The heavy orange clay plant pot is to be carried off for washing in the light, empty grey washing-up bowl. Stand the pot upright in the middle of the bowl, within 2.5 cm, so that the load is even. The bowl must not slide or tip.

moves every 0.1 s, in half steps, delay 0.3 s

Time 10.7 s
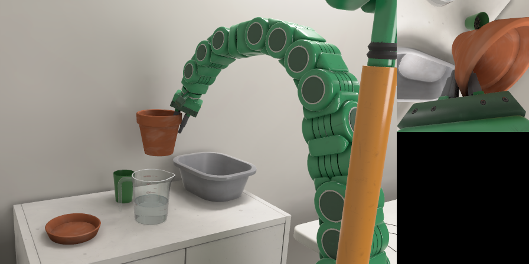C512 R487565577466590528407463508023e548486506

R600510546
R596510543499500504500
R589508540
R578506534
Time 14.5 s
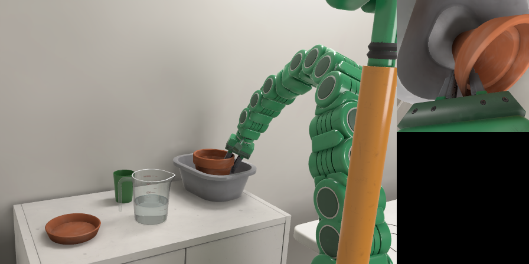C512 R534606600466590528408462509037e583507532

R512474490
R521450485
R527432480
R530420476
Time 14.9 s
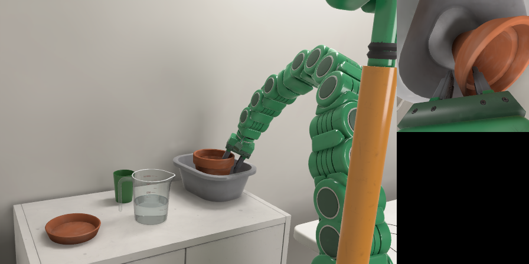C512 R535605599465590527408461509045e584507532

R532412475
R532410477500500500540
R532414479500500500540
R527422480500500500540
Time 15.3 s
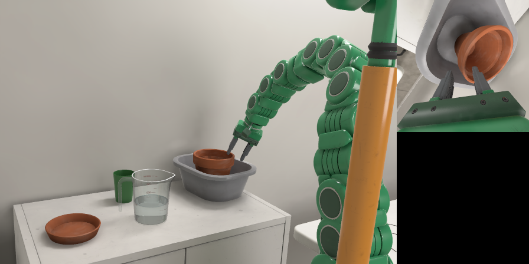C512 R541590594465589528408461509045e589499524

R521438485
R511462492
R504484499
hold
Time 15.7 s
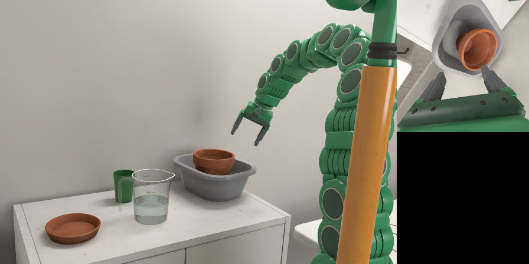C512 R547572589465589528408461509090e595490513

hold
hold
hold
hold
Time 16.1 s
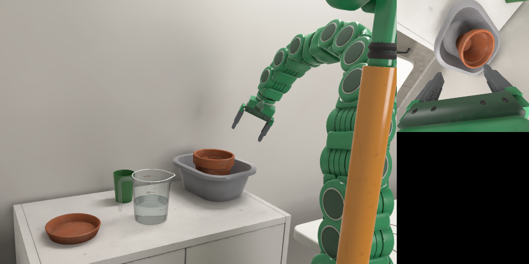C512 R548569589465589528408461509094e596487511

hold
hold
hold
hold
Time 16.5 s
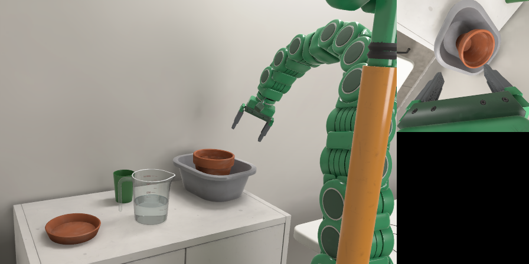C512 R548569589465589528408461509094e596487511

hold
hold
hold
hold
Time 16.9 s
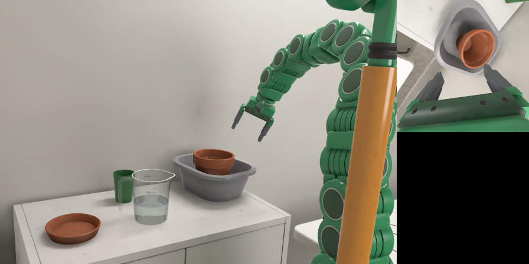C512 R548569589465589528408461509094e596487511

done
